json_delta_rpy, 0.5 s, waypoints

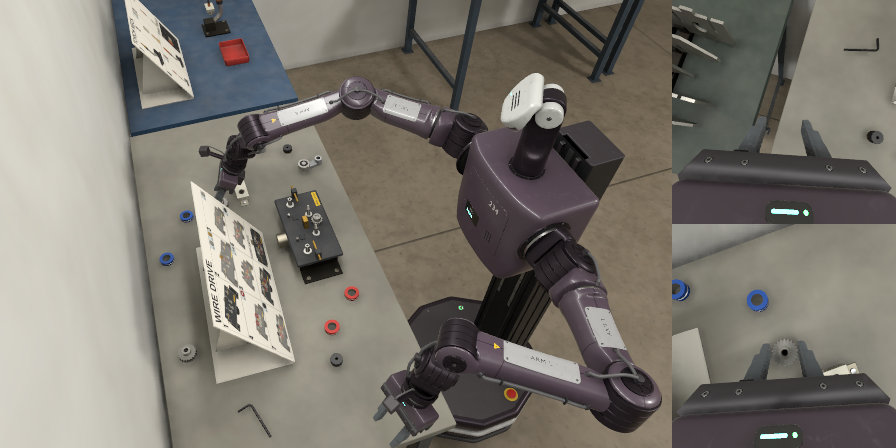R 721 -467 53, 45 -14 -88, -28 -96 0, 38. L 526 356 122, 43 8 -90, 19 -98 0, 50. Base. Camera 744 665 1224, -21 -60 -77, -94 33 0

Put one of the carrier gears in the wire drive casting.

{"right": {"position": {"x": -3.2, "y": 1.1, "z": -24.6}, "rotation": {"roll": 0.6, "pitch": 0.5, "yaw": -0.5}, "grip": 0.00}, "left": {"position": {"x": -0.1, "y": -0.1, "z": 0.1}}, "base": {"forward": 0.1, "left": -0.1, "turn_left": 0.0}}
